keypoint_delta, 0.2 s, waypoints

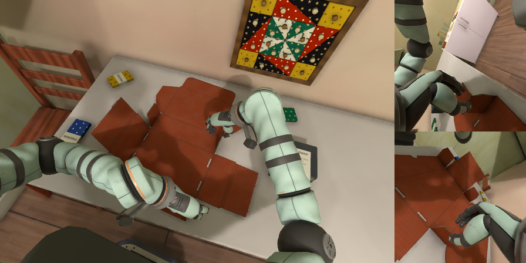R 102 565 357, 13 99 8, -92 9 39, 25, tips 12 20 105, 18 58 105, 3 58 105. L 17 562 138, 16 95 27, -92 4 39, 24, tips 13 -21 105, 18 -58 106, 3 -58 105. Base. Camera 659, 5 84 54, 100 -6 0

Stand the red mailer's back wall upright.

R499500500505499499496500503t500500499i500500500m500500500 L500504502497500501506499497t500501500i500500500m500501500 B500500500
